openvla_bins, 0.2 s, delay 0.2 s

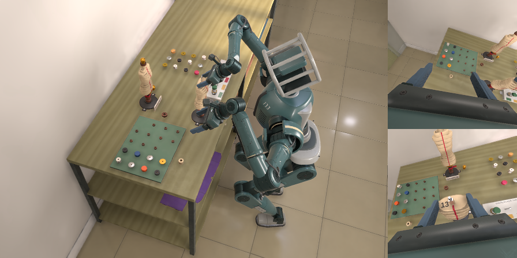R 41 -244 1870, -68 24 69, 33 -74 59, 64. L 12 -30 1544, -71 28 65, 25 -76 61, 91. Base. Camera 1585, 0 -62 -78

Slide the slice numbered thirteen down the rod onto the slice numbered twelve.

128 128 128 128 128 128 180 128 128 128 128 128 128 212 128 128 128
